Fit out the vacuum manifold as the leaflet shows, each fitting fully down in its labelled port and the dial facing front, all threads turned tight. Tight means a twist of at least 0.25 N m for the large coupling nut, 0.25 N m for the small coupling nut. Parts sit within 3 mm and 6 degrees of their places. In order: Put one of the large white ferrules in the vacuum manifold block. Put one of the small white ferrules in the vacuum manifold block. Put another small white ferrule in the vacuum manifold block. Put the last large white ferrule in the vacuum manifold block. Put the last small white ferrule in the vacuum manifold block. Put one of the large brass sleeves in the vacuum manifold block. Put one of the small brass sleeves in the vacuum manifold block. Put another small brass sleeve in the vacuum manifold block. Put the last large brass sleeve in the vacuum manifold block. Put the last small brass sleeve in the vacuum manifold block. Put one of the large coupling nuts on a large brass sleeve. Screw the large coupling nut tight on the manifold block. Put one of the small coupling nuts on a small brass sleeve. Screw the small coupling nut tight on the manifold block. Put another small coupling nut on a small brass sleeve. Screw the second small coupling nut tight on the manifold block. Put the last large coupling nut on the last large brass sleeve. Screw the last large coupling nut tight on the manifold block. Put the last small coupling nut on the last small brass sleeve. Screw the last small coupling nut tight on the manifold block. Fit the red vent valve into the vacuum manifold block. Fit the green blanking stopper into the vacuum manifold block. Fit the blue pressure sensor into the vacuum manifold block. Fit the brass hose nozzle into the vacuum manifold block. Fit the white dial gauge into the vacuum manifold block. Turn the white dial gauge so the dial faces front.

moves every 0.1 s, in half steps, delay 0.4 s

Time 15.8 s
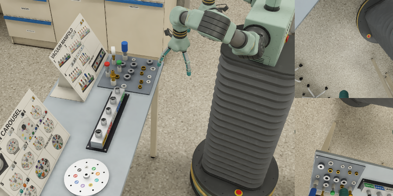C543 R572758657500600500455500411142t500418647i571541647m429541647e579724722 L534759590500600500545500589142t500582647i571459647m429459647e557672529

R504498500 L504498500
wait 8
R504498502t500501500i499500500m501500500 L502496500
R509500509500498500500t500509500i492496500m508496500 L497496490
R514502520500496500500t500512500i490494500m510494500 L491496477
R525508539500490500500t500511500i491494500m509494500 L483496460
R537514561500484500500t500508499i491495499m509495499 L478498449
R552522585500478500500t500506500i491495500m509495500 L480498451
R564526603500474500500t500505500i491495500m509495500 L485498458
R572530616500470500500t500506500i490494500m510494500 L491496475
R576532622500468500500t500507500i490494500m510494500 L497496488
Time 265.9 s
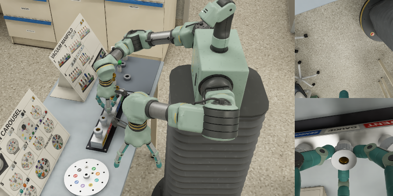C543 R454813575500600500422500437030t500477646i520512646m480511647e486761637 L492758459500600500501500600142t500582647i571459647m429459647e547676422

R502498502500452500500t500498500i502501500m498501500
R502498502500408500500t500497500i503501500m497501500
R502498502500372500500t500497500i503502500m497502500
R502498502498356500500i502501500
R502498502498350500500t500498500m498502500
R502498502498348500500i501500500
R502496502500348500500
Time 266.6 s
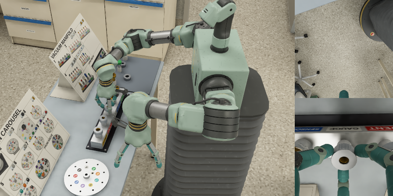C543 R454813575500600500431500428035t500475646i522513646m477512647e485759638 L492758459500600500501500600142t500582647i571459647m429459647e547676422

R502496502500348500500t500499500i501500500
R504496502500348500500
R504498502500348500500i501500500
R504498502498348500500
R502498502498348500500
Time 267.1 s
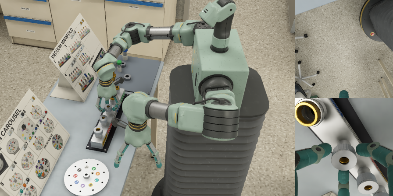C543 R454813575500600500521500402041t500471646i524515646m474514647e483750639 L492758459500600500501500600142t500582647i571459647m429459647e547676422

R502498502500348500500
R502496502500348500500
R502496502500348500500
R502496500500348500500
R502498502498346500500
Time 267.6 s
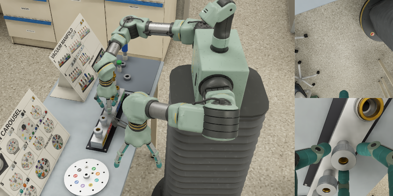C543 R454813575500600500595500468043t500470646i525515646m474515647e481742639 L492758459500600500501500600142t500582647i571459647m429459647e547676422

R502498502498346500500
R502498502498348500500
R504498502500348500500
R502496502500348500500
R504496502500346500500
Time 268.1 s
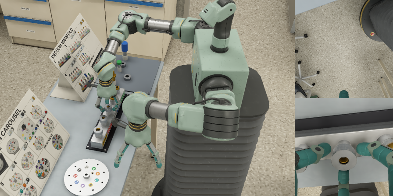C543 R454813575500600500568500573043t500470646i526515646m474515647e480734637 L492758459500600500501500600142t500582647i571459647m429459647e547676422

R502496502500346500500
R502498502498348500500
R502498502498348500500
R502498502498348500500t500504500i497498500m505498499
R502496502500348500500i496498500m505497499
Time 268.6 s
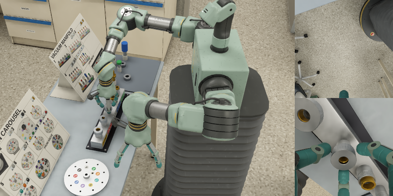C543 R454813575500600500482500598043t500470646i526515646m474515647e479728635 L492758459500600500501500600142t500582647i571459647m429459647e547676422

R504498502500354500500t500504500
R502498502500394500500t500504500i496498500m504498500
R502498502500448500500t500500501i500500501m500501500
R502498502500522500500t500508497i490494496m510494496
R502498502500582500500t500516493i480488489m520489489
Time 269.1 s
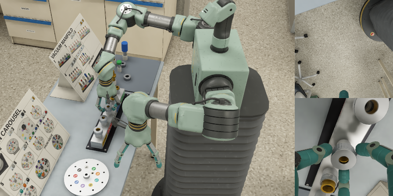C543 R454813575500600500406500534039t500472646i524514646m476514647e478722633 L492758459500600500501500600142t500582647i571459647m429459647e547676422

R502498502500624500500t500517492i478488488m522487488
R502496502500644500500t500512495i484492492m515491492
R502496502500650500500m514491493
R502496500500652500500
R502496500502652500500t500514494i482491491m517490491
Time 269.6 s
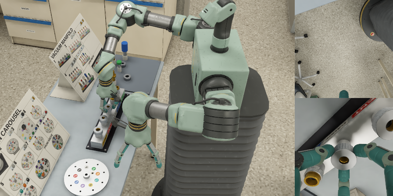C543 R454813575500600500400500497031t500476646i521512646m480512646e478721632 L492758459500600500501500600142t500582647i571459647m429459647e547676422

R502496502502652502500t500515493i480490490m519488490e503534512
R502496502502654502500t500517492i478488488m521487488
R502496502500654502500
R502496502500654500500
R502496502500654500500
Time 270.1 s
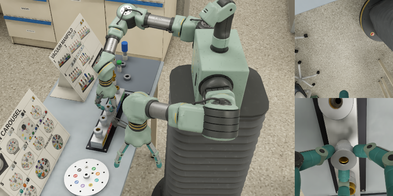C543 R454814575501600500443501582030t500476646i521512646m480511646e478726635 L492758459500600500501500600142t500582647i571459647m429459647e547676422

R502496502500654500500
R502496502500652500500
R502496502502652500500
R502496502502652500500
R502496502502654500500
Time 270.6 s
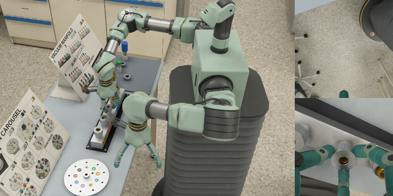C543 R454814575501600500542500591030t500477646i520512646m480511646e479733637 L492758459500600500501500600142t500582647i571459647m429459647e547676422

R502496502500654500500
R502496502500654500500
R502496502500652500500
R502496502502652500500
R502496502502654500500
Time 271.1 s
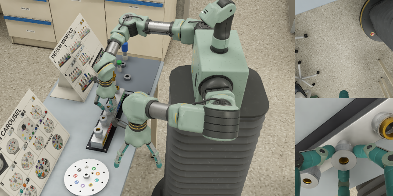C543 R454814575501600500598499520030t500477646i520512646m480511646e481740639 L492758459500600500501500600142t500582647i571459647m429459647e547676422

R502496502502654500500
R504496502500654500500
R504496502500652500500
R504496502500652500500
R504496502502652500500
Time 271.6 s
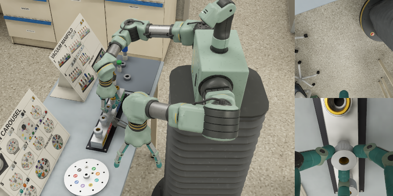C543 R454814575501600500558500419030t500477646i520512646m480511646e482748639 L492758459500600500501500600142t500582647i571459647m429459647e547676422

R504496502502646500500t500514494i481490490m518488490
R504496502500608500500t500511496i485492493m514491493
hold
R504496502500526500500t500511495
hold
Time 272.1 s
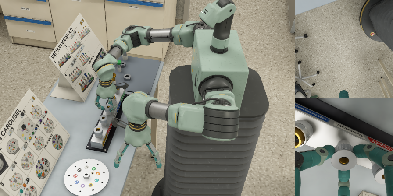C543 R454814575500600500469500405030t500477646i520512646m480511646e484757639 L492758459500600500501500600142t500582647i571459647m429459647e547676422

Rt500512495i484492492m515490492
hold
Rt500509496i488493494m512492494
Rt500503499i496498499m504497499
R502496502500492500500t500499500i501500500m499500500
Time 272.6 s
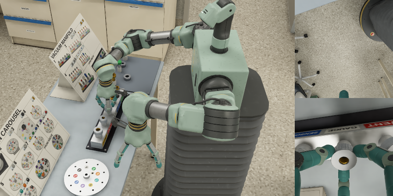C543 R454814575500600500422500437030t500477646i520512646m480511646e485760638 L492758459500600500501500600142t500582647i571459647m429459647e547676422

R502496502500454500500t500498500i502501500m498501500
R502498502500412500500t500497500i503501500m498502500
R502498502498380500500t500497500i503501500m498502500
R502498502498366500500
R502498502498360500500
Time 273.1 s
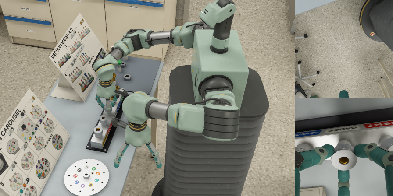C543 R454814575501600500424501435033t500475646i521513646m478512646e485760638 L492758459500600500501500600142t500582647i571459647m429459647e547676422

R502498502500358500500t500499500i501501500m499501500
R502496502500356500500t500499500m498501500
R502496502500356500500t500499500i501501500
R504496502498356500500t500499500
R504498502498356500500
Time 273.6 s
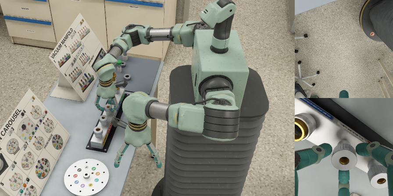C543 R454814575500600500495500400040t500472646i524514646m476514646e484754639 L492758459500600500501500600142t500582647i571459647m429459647e547676422

R504498502498356500500
R502498502500356500500
R502498502500356500500
R502498502500356500500
R502496502498356500500
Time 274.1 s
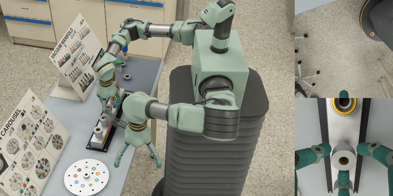C543 R454814575500600500580500440043t500471646i526515647m474515646e482746639 L492758459500600500501500600142t500582647i571459647m429459647e547676422

R502496502498356500500
R502496502498356500500
R502496502500356500500
R502498502500356500500
R502498502500356500500
